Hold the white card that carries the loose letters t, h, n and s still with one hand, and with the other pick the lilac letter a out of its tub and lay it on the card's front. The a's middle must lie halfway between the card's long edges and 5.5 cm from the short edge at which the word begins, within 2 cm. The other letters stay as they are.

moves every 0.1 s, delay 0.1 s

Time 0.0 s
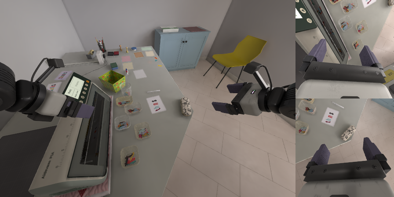C547 R573569320465564568572472564094e653569247 L443565302526588541592491462094e372563243

hold
B500495500
B500483500
B500468500
B500454500
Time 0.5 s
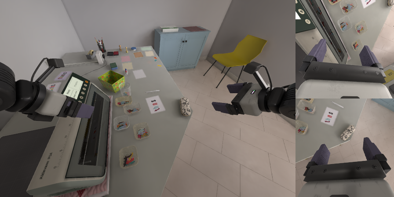C547 R573571318464564568572473564094e653571245 L443567300525588541592491462094e372565240

B500446500
B500445500
B500450500
B500459500
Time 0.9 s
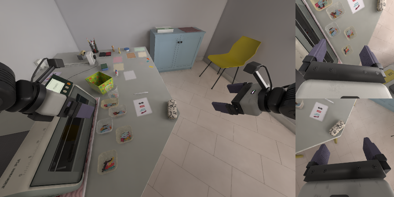C547 R576571318465564568572472564094e653571245 L447567301526587541592490462094e372565241

B500473499
B500489499
hold
hold
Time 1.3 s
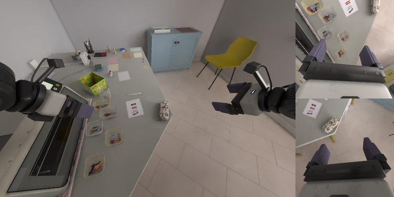C547 R576572318465564568572472563094e655572245 L446568302526587541592491461094e374566242

hold
hold
hold
hold
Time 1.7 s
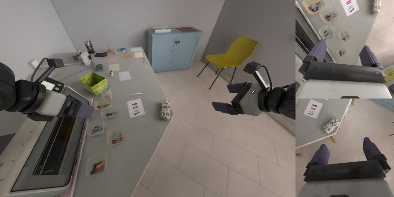C547 R573570316465565568572472563094e653570243 L443566299526588541592491461094e371563240

hold
Le499494497
Le497484492
Le496479489
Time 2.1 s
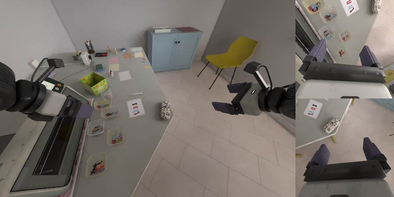C547 R573569316465564568572472563094e653570243 L443566299526588541592491461094e371562239

Le496479488
Le497477487
Le499476488
Le500477489
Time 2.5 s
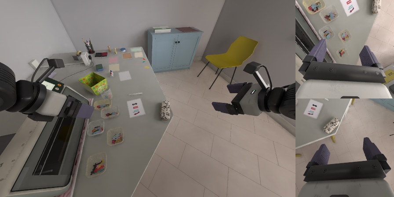C547 R573570316465564568572472563094e653570243 L443566299526588541592491461094e370553234

Le500482491
hold
hold
hold
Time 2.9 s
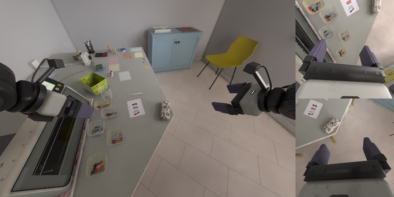C547 R573570316465564568572472563094e653570243 L443566299526588541592491461094e370546231

R496500503 L499501505499497500460
R490500508499500500500 L497503510497493501460
R482500516499500501500 L495510518494487501460
R474501523498500501500 L494519524492482501460
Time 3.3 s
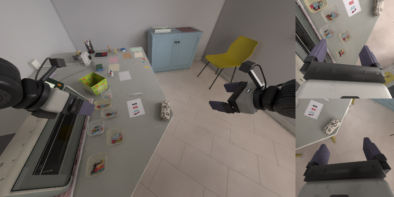C547 R570570318465565567572473564094e651571247 L442567302522589540594490469087e371546232

R468503528498500501500 L493531524492477502460e513500519
R464505531497501501500 L493539520492473503460e513501519
R462507532497501501500 L494543516492471503500e513505520
R462508532498500501500 L495544514493471504500e513508521
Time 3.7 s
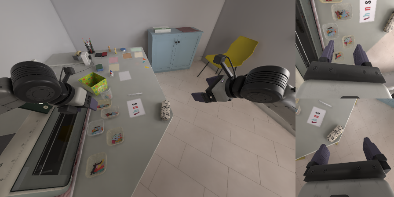C547 R556571330464567565573477564094e639579268 L439581311506594533599491506051e376546240

R463511532498500501500 L495546511494471505500e514509521
R463513531497501501500 L496546509496471505500e514510520
R464515531497501501500 L496546507498471505500e515512520
R464516530498500502500 L496545506499471506500
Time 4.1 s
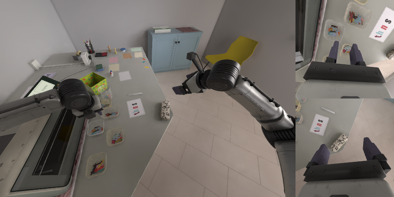C547 R537577346464570562574481565094e619585287 L437604317485596523585501553034e384551252

R465519530498500502500 L496541505499473506500
R467522530497500501500 L497535504500477506500
R467524529497501501500 L498524502501484504500
R468526528498501501500 L499514501501491502500
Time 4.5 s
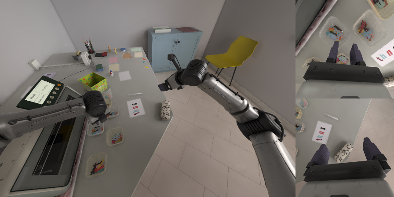C547 R522586359463572559574485565094e603588296 L436619318471594515562507578034e389557259

R469529526498500501500 L499506500500496501500
R470531525497500502500
R472533525497501502500
R474536524498501501500
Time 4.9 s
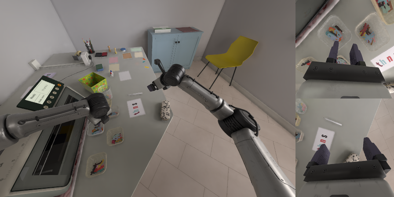C547 R510597369462573556575489565094e593592299 L435620318469594514559508580034e390558259

R475538523498500501500 L500500500
R476539522497500501500
R478540521497501501500
R480540519498501501500
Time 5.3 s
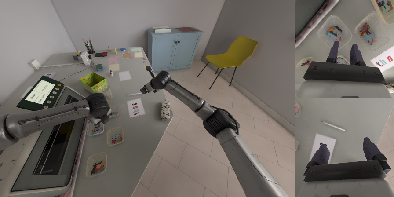C547 R499614379461576553575493566094e578597302 L436620318469594514559508580034e390558259

R483539516498501501500
R486534513498501501500
R491524509499500501500e484501500
R496515506500500501500e493496502
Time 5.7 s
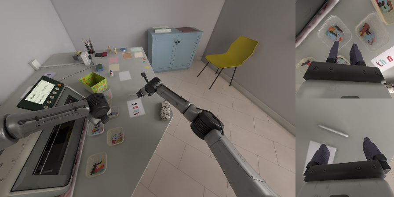C547 R491629385461577550576496565094e565601302 L435620318469594514559508580034e390558259

R499506504
R501502501
L500500500
hold
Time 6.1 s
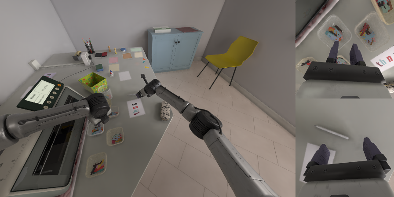C547 R490632386460577551576496565094e563600302 L435620318469594514559508580034e390558259

L500500500
R500502499 L496501499
R500504497 L491503496
R499505496 L482506492
R499504496 L476509490500501501500
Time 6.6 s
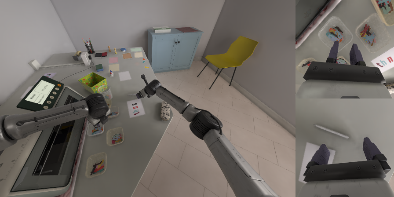C547 R490633385460577551576496565094e564600302 L434621318469594514559508580034e389559258

L479514491
L486518494e491505492
L494519497
L499517499
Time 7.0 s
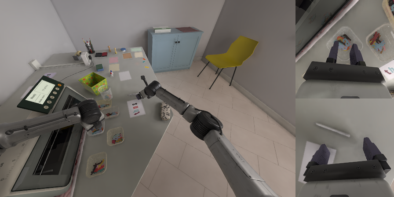C547 R490634384460577551576497565094e565601302 L425627314469594514560508580034e383561253

R500500500 L501514499
L500509500
L500505500
L500503500
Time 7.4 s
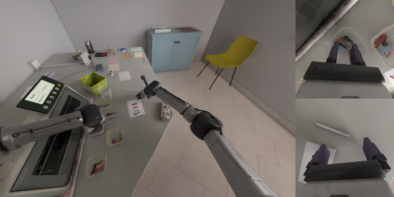C547 R490634384460577551576496565094e565601302 L425632314469594514560508580034e383564254

hold
hold
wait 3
R500502500 L500502500500500499500
R500504500 L499504500
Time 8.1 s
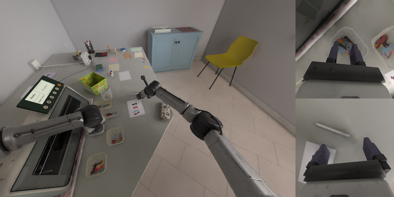C547 R490634384460577551576497565094e565601302 L425633314469594514560508580034e383564254

R500505500 L499505500
R500505500 L500504500
R500504500 L500502500
R500503500 L500501500
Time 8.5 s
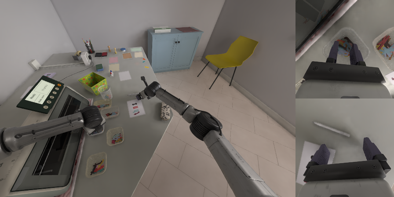C547 R490635385460577551576497565094e564602301 L425635314469594514560508580034e383565254

R500503500 L500501500
hold
hold
hold
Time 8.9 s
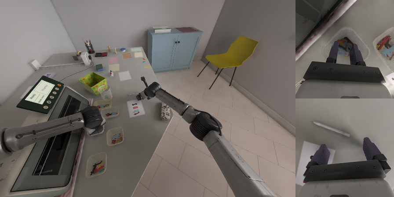C547 R490636385460576550576497565094e564602301 L425636314469594514560508580034e383566254

L500501499
hold
L499502500
L499502500
L500502499
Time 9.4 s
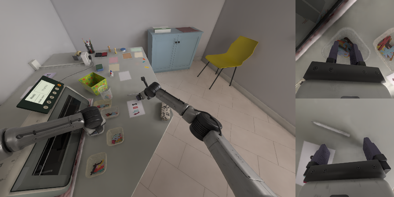C547 R490636385460576550576497565094e564602301 L425636314469594514560507580034e383566254

hold
L500501500
L500502500
hold
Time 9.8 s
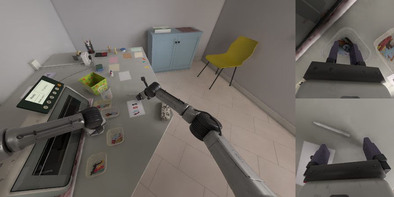C547 R490636385460576550576497565094e564602301 L425637314469594514560507580033e383566254

hold
hold
hold
hold
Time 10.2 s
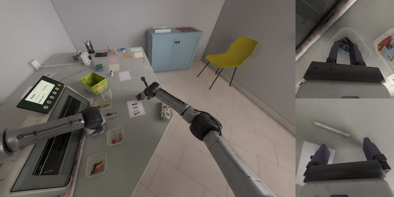C547 R490636385460576550576497565094e564602301 L425637314469594514560507580033e383566254

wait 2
L500500499
L500500500
L499500500
L499501500
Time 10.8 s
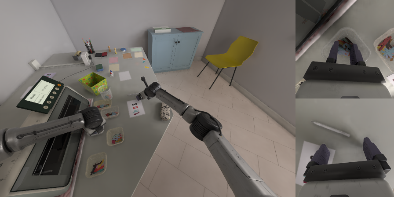C547 R490636385460576550576497565094e564602301 L425636314469594514560507580034e383566254

hold
L500502500
hold
hold
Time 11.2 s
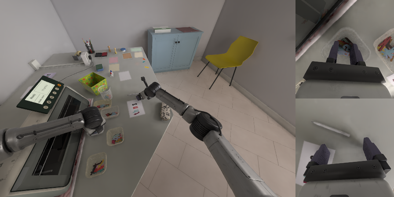C547 R490636385460576550576497565094e564602301 L424637314469594514560507580033e383566254

hold
hold
L500502499500500500497
hold
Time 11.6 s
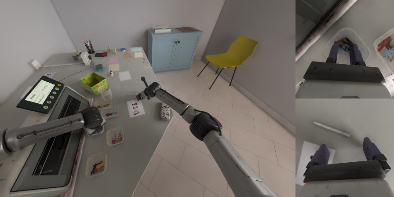C547 R490636385460576550576497565094e564602301 L424637314470594514560507580033e383566254

hold
hold
hold
hold
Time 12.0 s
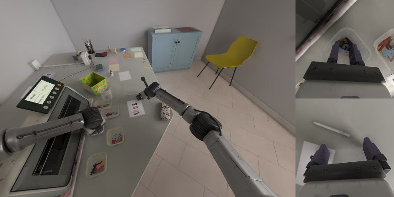C547 R490636384460576550576497565094e564602301 L424637314470594515560507580030e383566254

hold
hold
L500500499
L500499499
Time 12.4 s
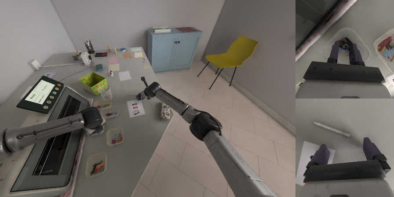C547 R490636384460576550576497565094e564602301 L424637314470594514560507580030e383566254

L500498500
L500497500500500500506
L500497500
L500497500
